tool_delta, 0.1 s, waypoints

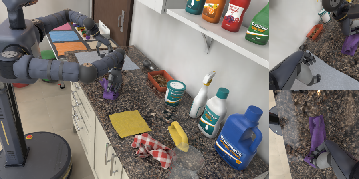R -62 751 1062, -24 58 -78, 17 82 55, 0, tips 14 37 125, 22 50 126, 6 51 126, -13 47 122, -28 49 110. L -130 662 1357, 0 100 0, -100 0 3, 45, tips 15 -17 124, 21 -76 125, 4 -77 125, -13 -77 122, -28 -78 109. Base. Camera 1509, 7 56 82, 99 -12 0

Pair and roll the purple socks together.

R500507494499500500500t505537481i497478489m499489494r500501500l500501500 L500500500500500499499t500500500i500500500m500500500r500501501l500501500 B500500500
